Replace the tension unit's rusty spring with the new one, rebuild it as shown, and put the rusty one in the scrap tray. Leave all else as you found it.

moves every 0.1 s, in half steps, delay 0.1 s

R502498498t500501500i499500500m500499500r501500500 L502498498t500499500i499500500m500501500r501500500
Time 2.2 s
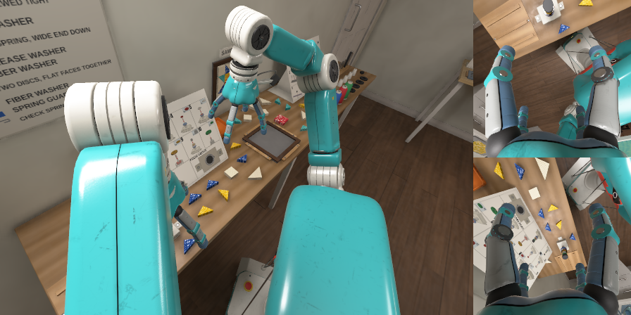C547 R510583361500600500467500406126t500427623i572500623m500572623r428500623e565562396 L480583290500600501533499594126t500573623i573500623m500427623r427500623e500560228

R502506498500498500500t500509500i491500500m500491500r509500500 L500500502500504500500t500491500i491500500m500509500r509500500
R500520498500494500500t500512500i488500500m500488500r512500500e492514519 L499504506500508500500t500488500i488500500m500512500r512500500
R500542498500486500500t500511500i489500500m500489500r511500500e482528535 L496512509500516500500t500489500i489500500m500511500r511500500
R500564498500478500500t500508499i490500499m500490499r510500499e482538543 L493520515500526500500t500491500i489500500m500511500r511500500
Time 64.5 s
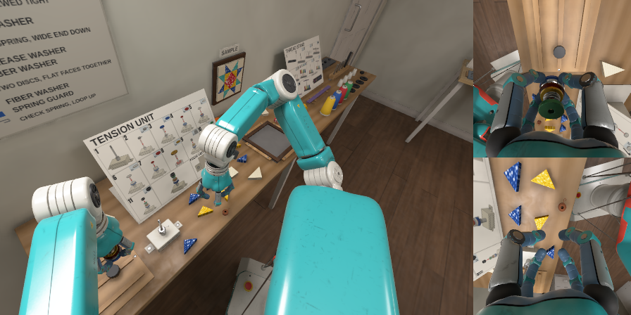C547 R504635341500600500523500403032t500477623i522500623m500523623r477500623e544577401 L446631299500600499400500495031t500522622i523500623m500477622r478500622e479579235

R557504529500494500500 L546504559i491499497m502509497r509498497
R535502518 L540502552502500500500i492499497m502508497r508498497
L535502545i493499497m502507497r508498497
L534502542t500495499i494499498m502506498r507498498
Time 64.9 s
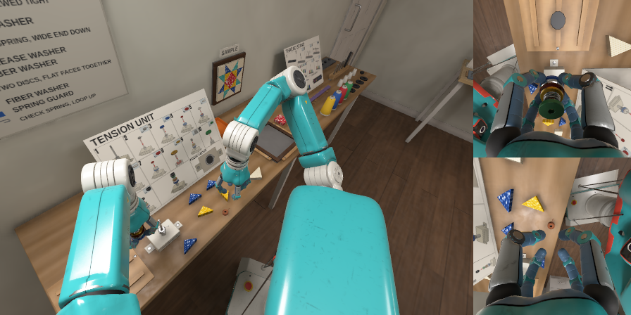C547 R512636346499600500526500403032t500477623i522500623m500523623r477500623e550578407 L455632310500600500400500495031t500522622i522500623m500477622r478500622e481578243

L534504542i494499498m502506498r506498498
L531504538t500496499i494499498m502506498r506498498
L526502530t500497499i496499499m502504499r505498499
L516500520t500498499i498499499m502503499r503498499
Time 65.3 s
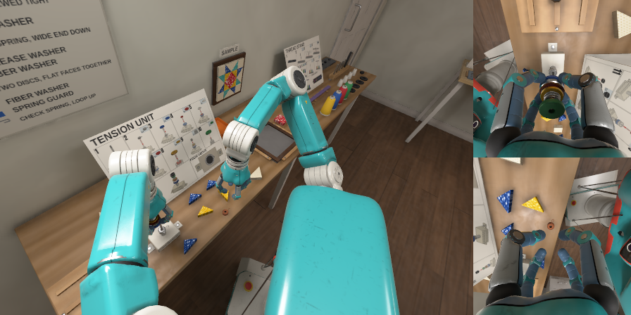C547 R512636346500600500526500403032t500477623i522500623m500523623r477500623e550578407 L461634318500600500400500495032t500522623i523500623m500477622r477500623e482579249

L508500508t500499499i499499499m501501499r502499499
L504498501i500499500m501501500r501499500
Lt500499500m501500500r501499500
Lt500497499i496499499m501504499r504499499
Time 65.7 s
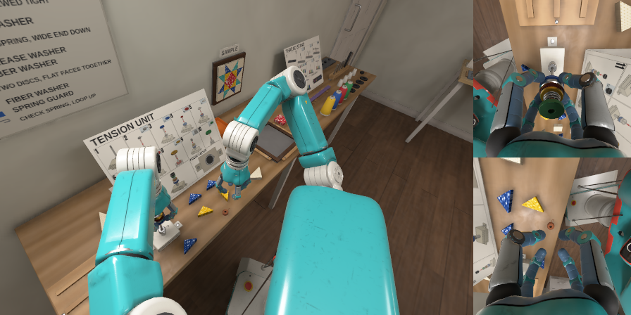C547 R512636346500600500526500403032t500477623i522500623m500523623r477500623e550578407 L462634319500600500400500495034t500523623i524500623m500476623r477500623e482579250

Lt500495498i493499497m501507497r508499497
L500502500i493499497m501508497r507499497
L500506500t500496499i495499499m501505499r505499498
L502508500t500497499i496499499m501504499r505499498
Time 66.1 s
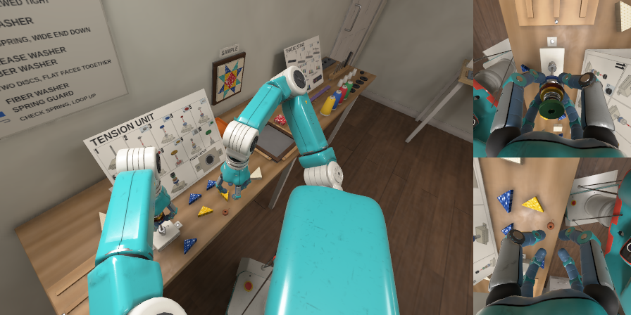C547 R512636346500600500526500403032t500477623i522500623m500523623r477500623e550578407 L462635319500600500400500495032t500522623i523500622m500477622r477500623e482579250

L502504498t500496499i495499499m501506499r505499499
L502504498t500497499i496499499m501505499r505499499
L502504500t500498499i497499499m501503499r503499499
L502506500i498499499m501502499r502499499
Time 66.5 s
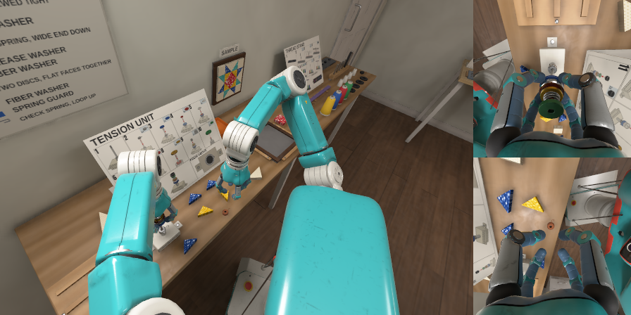C547 R512636346500600500526500403032t500477623i522500623m500523623r477500623e550578407 L462637319500600500400500495032t500522623i523500623m500477623r477500623e482580250

L502506498t500499499i499499499m501501499r502499499
L500508498t500499500i499499500m501501500r501499500
L500508500i498499499m501503499r502499499
L502508500t500496499i495499498m501506498r505499498
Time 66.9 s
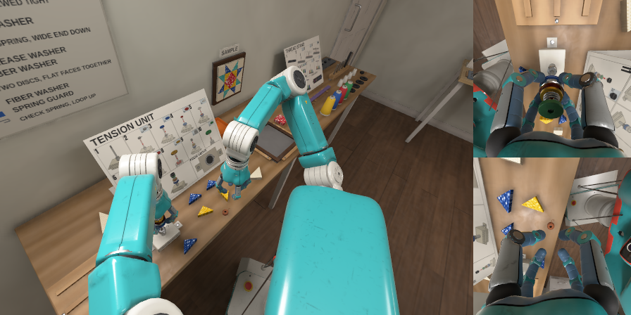C547 R512636346500600500526500403032t500477623i522500623m500523623r477500623e550578407 L462639319500600500400500495033t500523623i524500623m500476623r477500623e481580250

L502508498i494499498m501506498r506499498
L502508498t500497499i497499499m501504499r504499499
L502508500t500498499m501502499r503499499
L502508500i499499500m501502500r502499500
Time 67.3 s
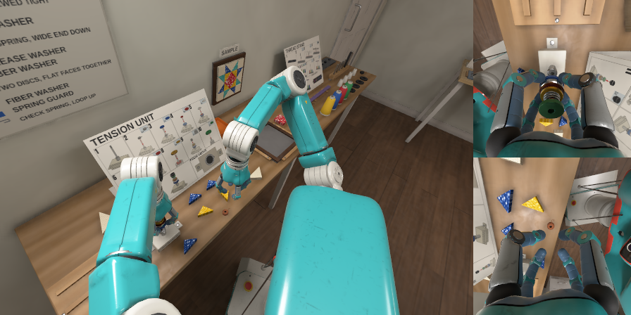C547 R512636346500600500526500403032t500477623i522500623m500523623r477500623e550578407 L462641319500600500400500495032t500522623i523500623m500476623r477500623e481581250

L502508498t500499500m501501500r501499500e502498502
L500508498m501501500r501499500
L502506500i499500500m501501499r502499499
L502508500m501501499
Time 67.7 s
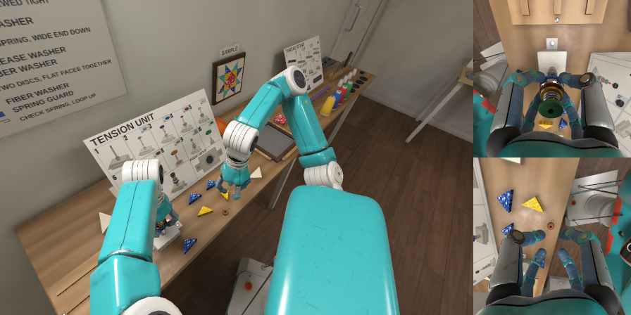C547 R512636346500600500526500403032t500477623i522500623m500523623r477500623e550578407 L462644319500600500400500495033t500523623i524500623m500476623r477500623e481581250

L502508498
L502508498i499500500r501499500
L500508498
L502508500
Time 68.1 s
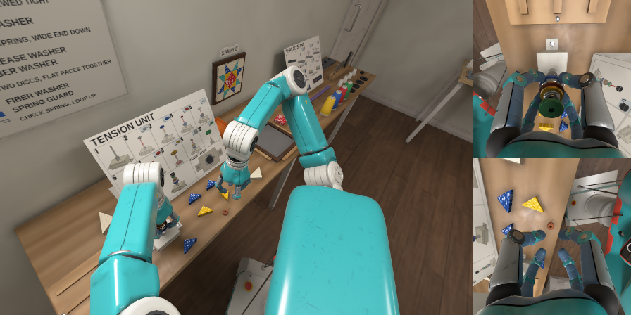C547 R512636346500600500526500403032t500477623i522500623m500523623r477500623e550578407 L462646319500600500400500495033t500523623i524500623m500476623r476500623e480582250

L502508500t500499499
L502508498m501500500
L502508498
L502508500
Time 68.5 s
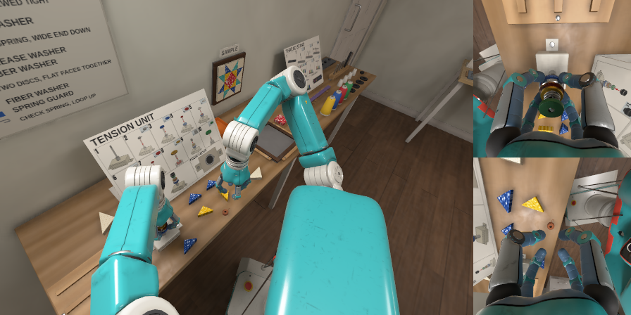C547 R512636346500600500526500403032t500477623i522500623m500523623r477500623e550578407 L462649319500600500400500495034t500523623i524500623m500476623r476500624e479583250

L502508500m500501500r502500499
L502508498t500498500i497500499m500502500r504500499
L502504498m500503500r503500499
L500502498t500497499
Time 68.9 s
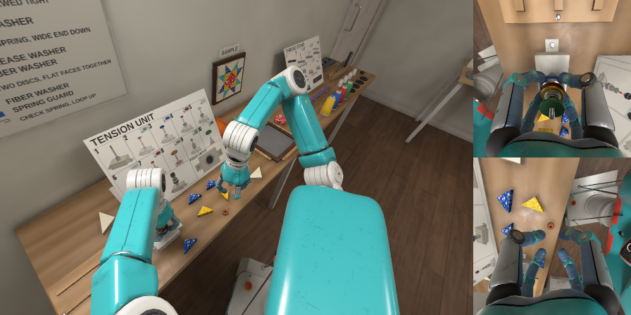C547 R512636346500600500526500403032t500477623i522500623m500523623r477500623e550578407 L462651319500600500400500495033t500523623i523500623m500476623r477500623e479583251

Lt500498499i498500499m500502499r502500499
L502496500i499500499m500501499
Lt500499500
Li499500500m500501500r501500500
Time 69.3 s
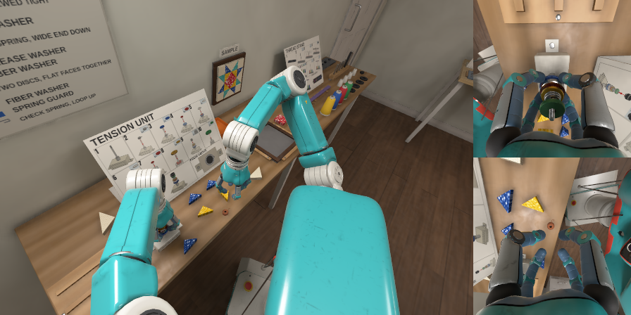C547 R512636346500600500526500403032t500477623i522500623m500523623r477500623e550578407 L462651319500600500400500495033t500523623i524500623m500476623r477500623e479583251

hold
hold
hold
hold
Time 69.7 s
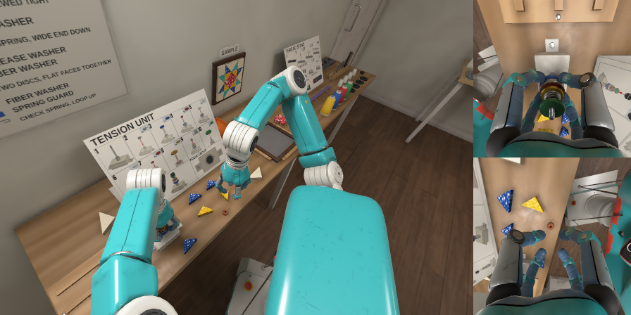C547 R512636346500600500526500403032t500477623i522500623m500523623r477500623e550578407 L462651319500600500400500495033t500523623i524500623m500476623r477500623e479583251

L500498498i499500500
L500500498m500501500
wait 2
Lm500501500
Lr501500500
L502500500t500499500i500500499
Lt500499500i500500499m500501500r501500500
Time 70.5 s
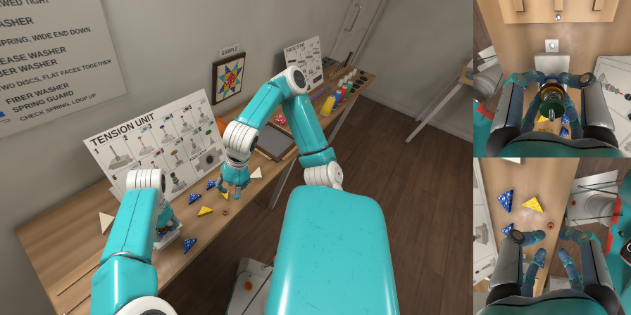C547 R512636346500600500526500403032t500477623i522500623m500523623r477500623e550578407 L462651319500600500400500495033t500523623i524500623m500476623r476500623e479583251

Lt500501500i501500500m500499500r499500500
Lt500503500i502500501m500498500r498500500
Lt500504500i504500501m500496500r496500500
Lt500506500i505500500m500495500r495500500
Lt500506500i505500500r495500500
hold
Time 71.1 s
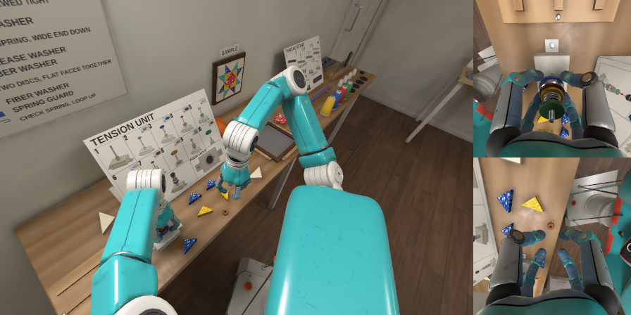C547 R512636346500600500526500403032t500477623i522500623m500523623r477500623e550578407 L462651319500600500400500495042t500528624i528500623m500472623r473500624e479584251

Lt500502500
hold
L500494498t500501500i502500500m500498500r498500500
L500480498
L502462500
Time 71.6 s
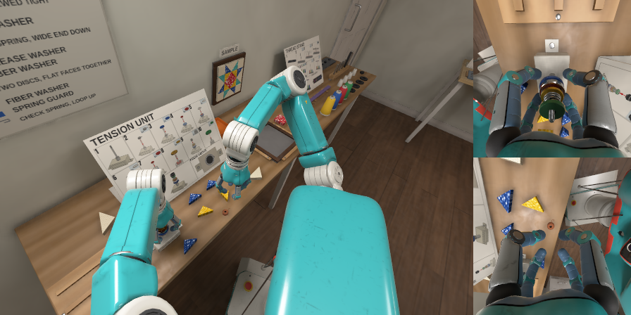C547 R512636346500600500526500403032t500477623i522500623m500523623r477500623e550578407 L462651319500600500400500495048t500531624i531500623m500469623r470500624e479583250

L502436500
L500418498
L497420495
L494436490
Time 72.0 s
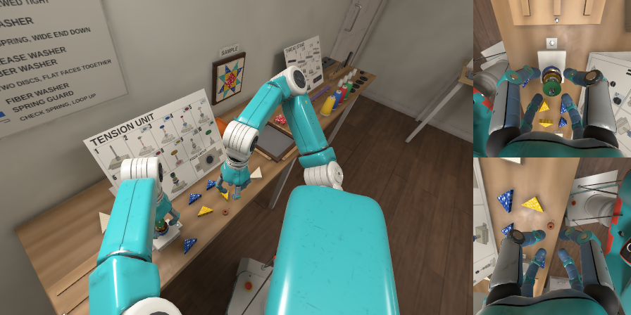C547 R512636346500600500526500403032t500477623i522500623m500523623r477500623e550578407 L462637319500600500400500495050t500532624i532500623m500468623r469500624e482579250

L489460487500490500500
L485480484500478500500
L479494475500470500500
L472500469500466500500
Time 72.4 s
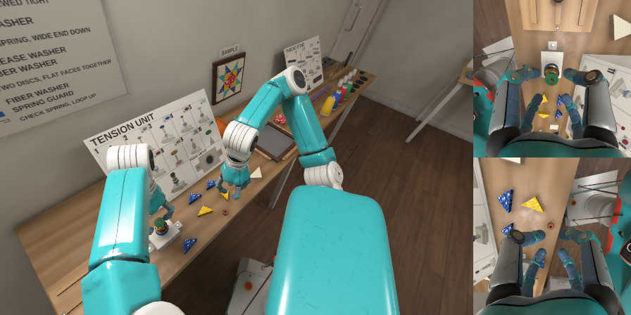C547 R512636346500600500526500403032t500477623i522500623m500523623r477500623e550578407 L459630316500600500401500484050t500532624i532500623m500468623r469500624e483578247

L469502464500464502500
L467502464500464502500
L467500464500464500500
L467500464500464500500
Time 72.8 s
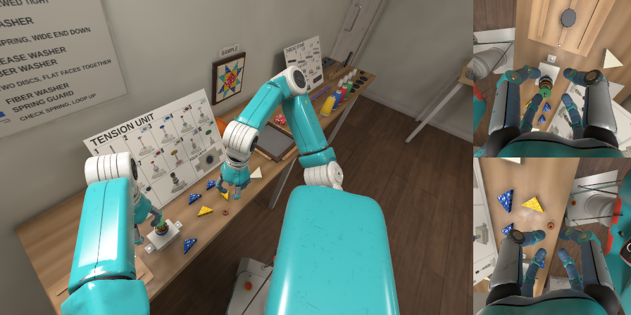C547 R512636346500600500526500403032t500477623i522500623m500523623r477500623e550578407 L452631309500600500409500459050t500532624i532500623m500468623r469500624e481578243

L470502469500464500500
L474504472500464502500e500496490
L476508472500464502500
R500498498 L477514472500466500500
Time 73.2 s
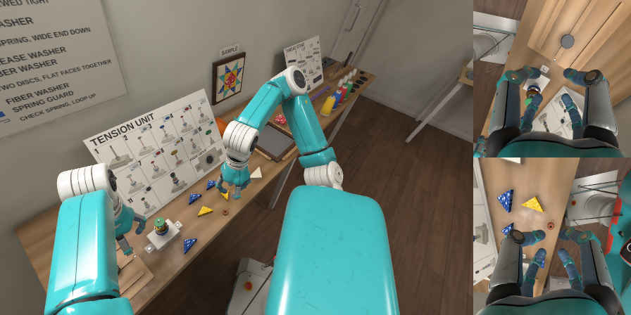C547 R512635346500600500526500403032t500477623i522500623m500523623r477500623e550578407 L445632303500600500423500436050t500532624i532500623m500468623r469500624e481577240

R497506493 L476524472500466500500
R491514486 L475532474500464500500
R485528476 L479538477500464500500
R480542469 L482542480500466500500t500498499i499500499m500501499r502500499
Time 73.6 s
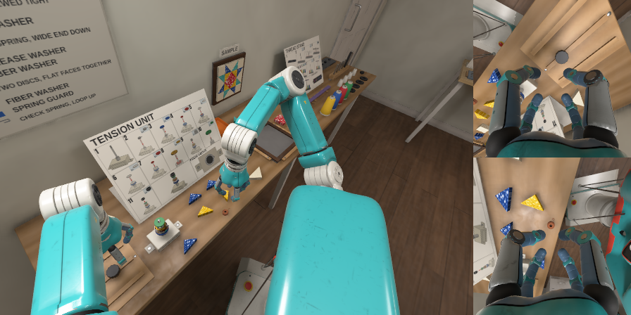C547 R510638344500600500526500403032t500477623i522500623m500523623r477500623e546578405 L440638297500600500443500418050t500532624i532500623m500468623r469500624e479579237

R483552474t500503499i495500498m500495498r506500498 L485540482500466502500t500494498i493500498m500507498r507500498
R488554479t500501500i499500500m500499500r501500500e469514483 L487536483500468502500t500497500i497500500m500503500r503500500
R495544487t500502500i496500499m500496499r505500499e478510487 L490526488500476500500t500497499i496500499m500505499r505500499
R497528493t500505498i492500497m500493497r508500497 L493516492500484500500t500501501i501500501m500499501r499500501
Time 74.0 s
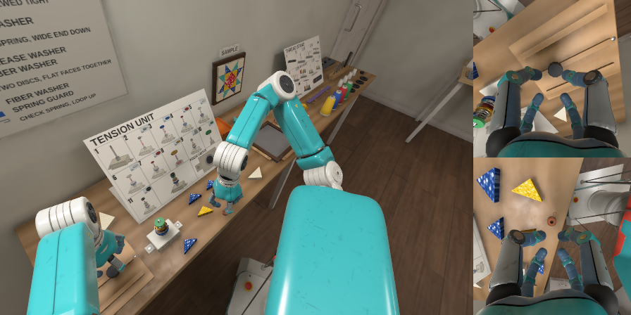C547 R507649338500600500526500403028t500479622i520500622m500520622r480500622e539581401 L436647293500600500464500407042t500528623i528500623m500472623r473500623e477582236

R500512498t500501500i499500500m500499500r502500500 L498504498
Rt500498501i503500501m500503501r496500501
Rt500497502m500505503
R502498500i504500502
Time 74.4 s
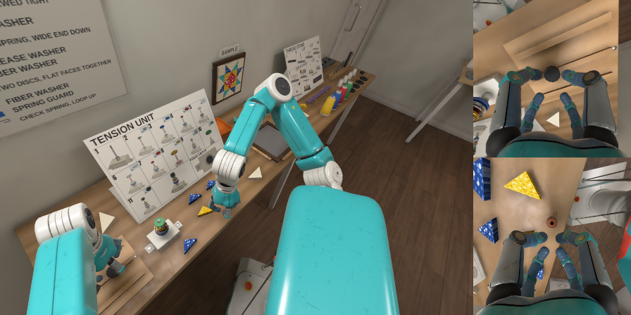C547 R506652338500600500526500403026t500480622i519500622m500519622r482500622e538582401 L435649293500600500468500405043t500529623i529500623m500472623r472500623e477582236

hold
R502498500500506500500
R503500503500512500500
R505502505500520500500
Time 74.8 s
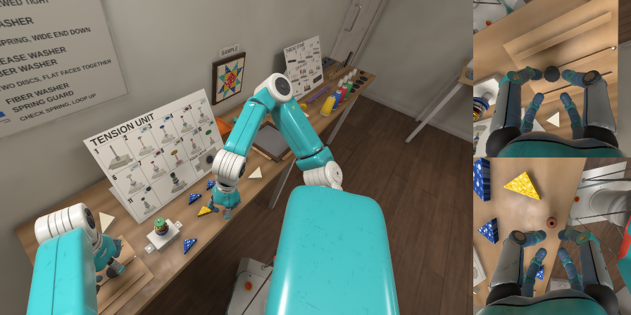C547 R507652338500600500523500403030t500479623i522500623m500522624r478500623e539582401 L435649293500600500468500405044t500529623i529500623m500471623r472500623e477582236

R505504507500526500500
R505506507500532500500
R507506508500534500500
R507508508500534500500e510490500
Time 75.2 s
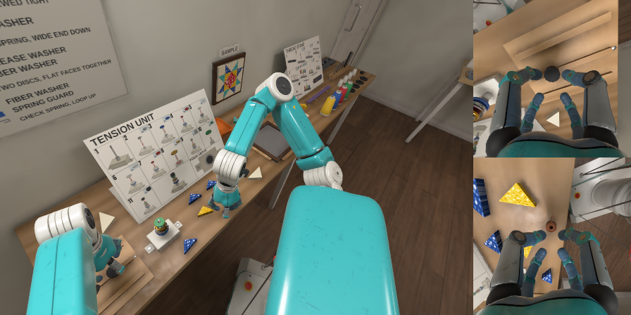C547 R507654340500600500503500400030t500479623i522500623m500522624r478500623e540581402 L435649293500600500468500405044t500529623i529500623m500471623r472500623e477582236

R505508507500534500500 L502500498
R505506507500532500500 L502508498
R505510505500528500500 L502520498
R503524503500516500500 L502530498
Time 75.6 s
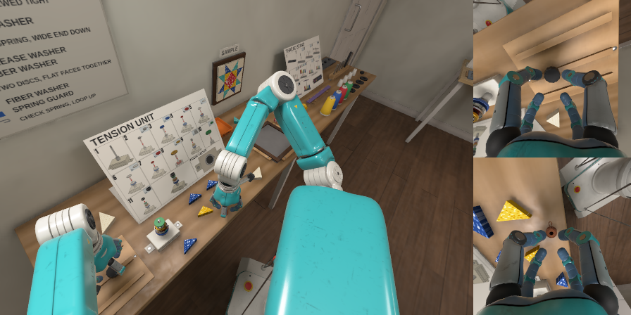C547 R508656342500600500479500402030t500479623i522500623m500522624r478500623e541580402 L436650293500600500468500405044t500529623i529500623m500471623r472500623e477582236

R503538503 L500536498t500499500i499500500m500501500r501500500
R503534503 L500534500t500495498i494500498m500506498r506500498
R502522500 L502526500t500498500i498500500m500502500r501500500
R502510498 Lt500496499i495500499m500505499r505500499
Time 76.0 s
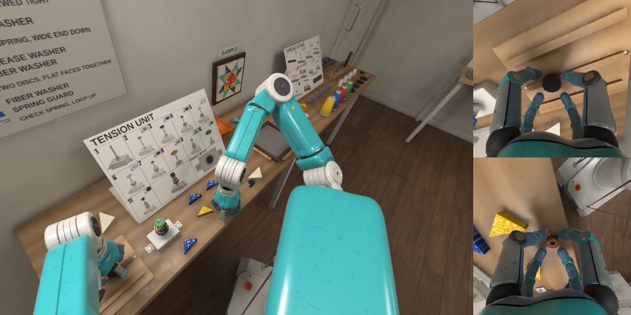C547 R508663342500600500474500403030t500479623i522500623m500522624r478500623e539583402 L435658293500600500468500405039t500526623i527500623m500474623r474500623e475585236

L502502498t500501501i501500501m500499501r498500501
hold
Rt500504500i496500500m500496500r503500500 Lt500497501i498500501m500503501r503500501
Rt500505500i495500500m500495500r504500500 Lt500495500i496500500m500504500r505500500
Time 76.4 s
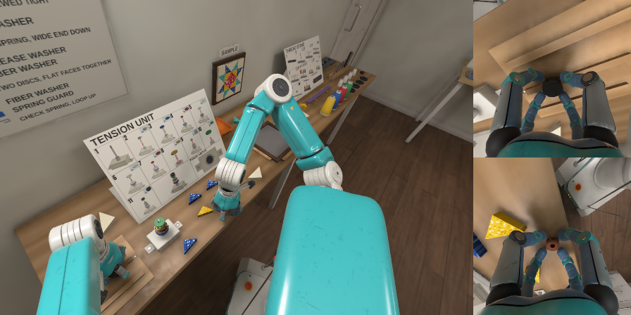C547 R508664342500600500474500403029t500479623i521500623m500521623r478500623e538583402 L436659293500600500468500405037t500526623i526500623m500475623r474500623e475585236

Rt500505500 Li495500500m500505500
Rt500505500i495500500m500495500r504500500 Lt500495500i494500500m500506500r506500500
Rt500505500i495500500m500495500r504500500 Lt500496500i495500500
Rr504500500 Lt500497499i496500498m500505498r505500498
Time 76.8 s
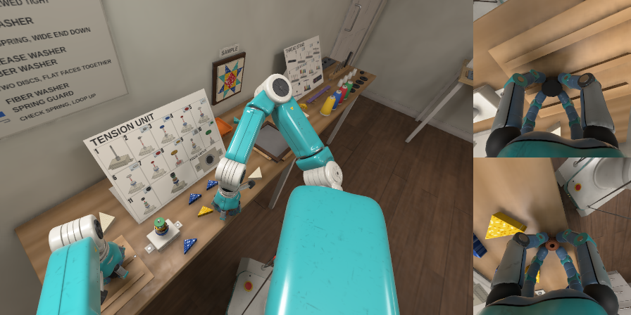C547 R509664342500600500474500403019t500484623i517500623m500517623r482500623e538583402 L436659293500600500468500405029t500521624i521500624m500479624r479500624e475585236

Rt500501499i498500499m500498499r501500500 Lt500494497i491500496m500510495r510500495
Rt500505497i493500496m500492496r505500497 Lt500493496i491500495r511500494
Rt500509495i488500493m500487493r511500494 Lm500510495
Rt500511495i485500492m500484492r514500493 Li490500495m500510495
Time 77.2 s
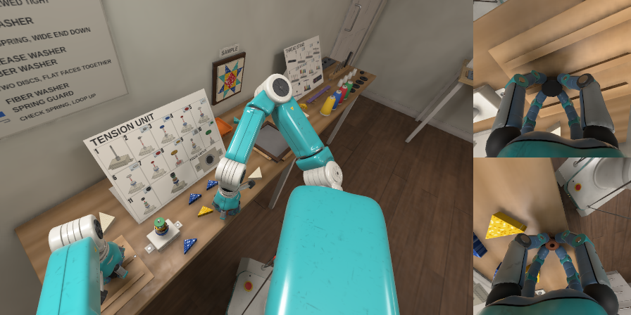C547 R509664342500600500474500403017t500485623i515500623m500515623r485500623e538583402 L436659293500600500468500405027t500520623i520500623m500480623r480500623e475585236

Rt500510495r512500494 Lt500493497m500511495r511500495
Rm500486493
Li490500496
Lt500492496
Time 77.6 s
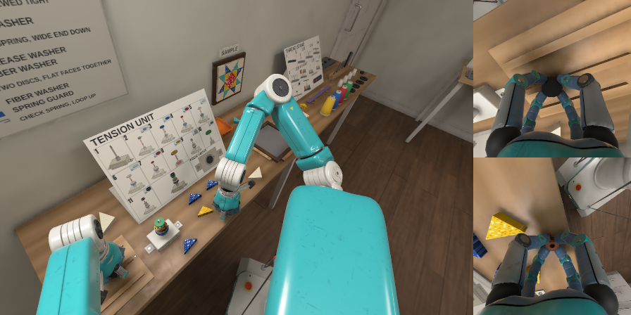C547 R509664342500600500474500403015t500486623i514500622m500515623r486500622e538583402 L436659293500600500468500405026t500520623i520500622m500480623r480500623e475585236

Li489500496m500512495r512500495
R500498498 L502494500i489500495
R500486498e507490497 L500482500r513500494e507490504
R502468500 L502464500t500491496i488500495m500513494
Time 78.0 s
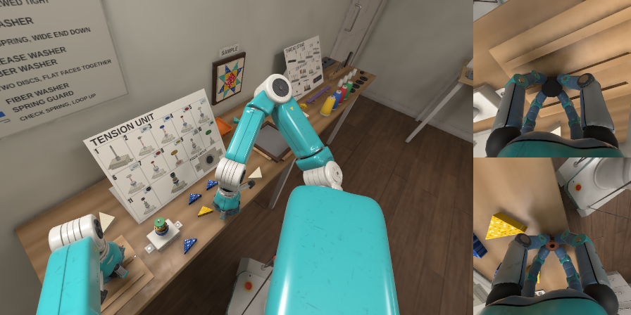C547 R508663342500600500474500403015t500486623i514500622m500515623r486500622e539582402 L435658293500600500468500405026t500520622i520500622m500480623r480500623e475584236

R502444500 L509444506500496500500
R502430500 L519428517500492500500
R505432503 L528418529500486500500m500514494r514500494
R510440508e531480507 L539414537500482500500
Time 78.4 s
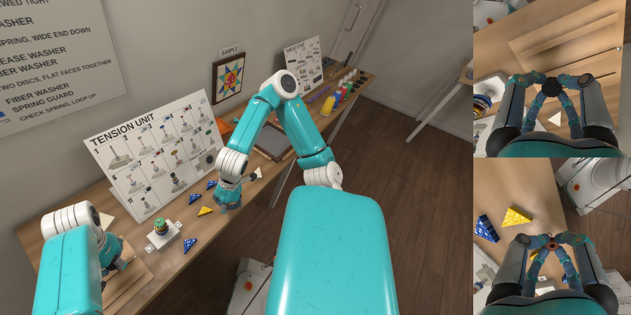C547 R509651342500600500474500403015t500486623i514500622m500515623r486500622e544579403 L439644296500600500474500403026t500519622i520500622m500480622r480500623e480579238

R515460516 L549422548500478500500
R519480517502502500500 L555436555500476500500
R516492512 L563462565500474500500
L569482569500474500500
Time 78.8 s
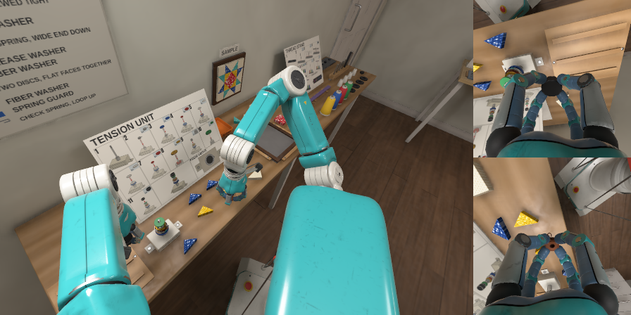C547 R512646345500600501474501404015t500486623i514500622m500515623r486500622e549577405 L450631308500600500491500400026t500519622i520500622m500480622r481500622e487573246

R502498500 L559494558500478502500
L544500543500482500500
L532504530500488500500
L523506524502492500500
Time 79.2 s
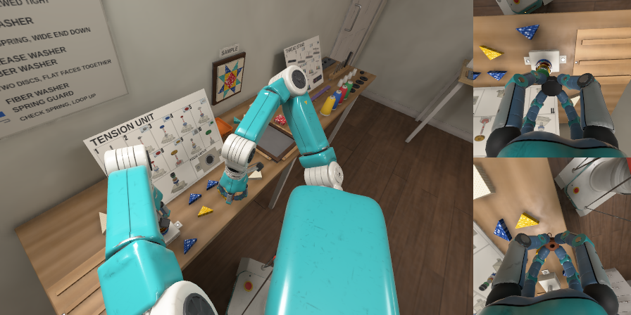C547 R512646346500600501474501404015t500486623i514500622m500515623r486500622e549577405 L460632317500600499505499400026t500519622i520500622m500480622r481500622e491571253

L515504514
L507500504
hold
hold
L500500498
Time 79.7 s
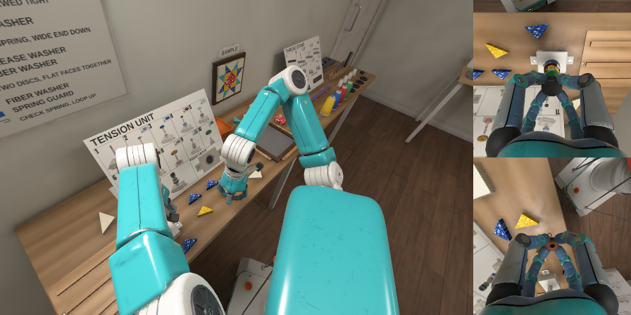C547 R512646346500600501474501404015t500486623i514500622m500515623r486500622e549577405 L462632319500600500507500400026t500519622i520500622m500480622r481500622e492571254

L500504498
L500506498
L502506498
L502506498
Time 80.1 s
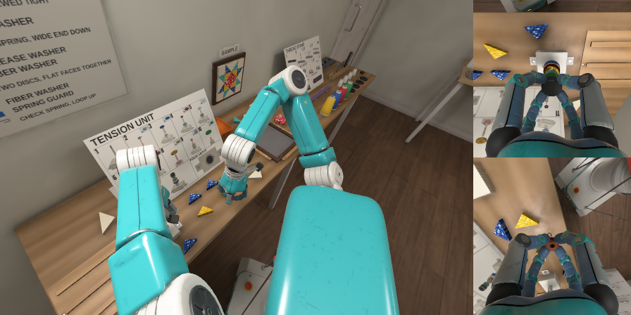C547 R512646346500600501474501404015t500486623i514500622m500515623r486500622e549577405 L462634319500600500507500400026t500519622i520500622m500480622r481500622e491571254

L502504500
L500504500
L502496500
Rm501486493r511500495 L502494498
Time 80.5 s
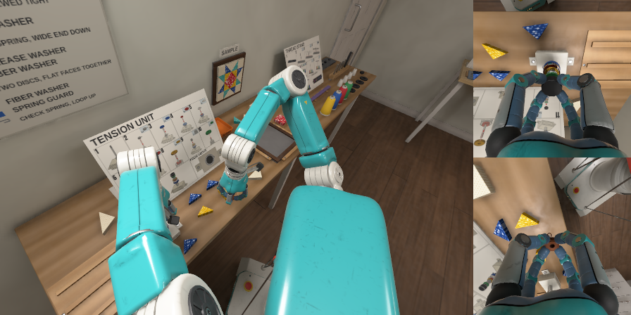C547 R512646346500600501474501404015t500486623i514500622m500515623r486500622e549577405 L462635319500600500507500400026t500519622i520500622m500480622r481500622e491572254

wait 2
Rm501486493
Rm501486493
Rm501486493
Rm501486493 L502500500i487500494m501513494r513500494
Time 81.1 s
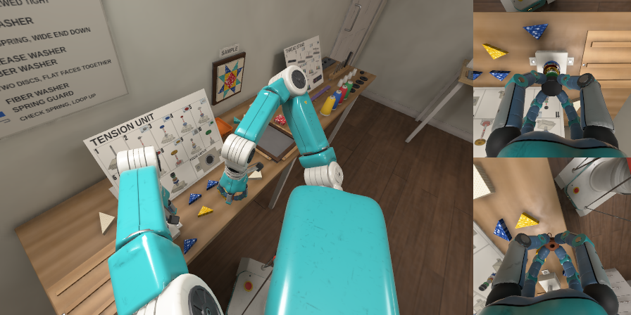C547 R512646346500600501474501404015t500486623i514500622m500515623r486500622e549577405 L462634319500600500507500400026t500519622i520500622m500480622r481500622e491571254

Rm501486493 L502502500
Rm501485493 L502504500
Rm501485493 L502504498
Rm501485492 L502504498
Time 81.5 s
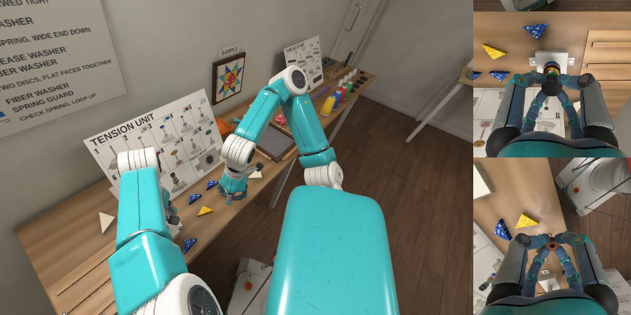C547 R512646346500600501474501404015t500486623i514500622m500514623r486500622e549577405 L462636319500600500507500400026t500519622i520500622m500480622r481500622e491572254

Rm501485492
Rm501485492
Rm501485492
Rm501485492
Rm501485492
Rm501485492 L502498500498502500500t500490496i486501494m501514494r514501494
Rm502485492 L502498500498536500500t500488494i483501492m501517492r517501491
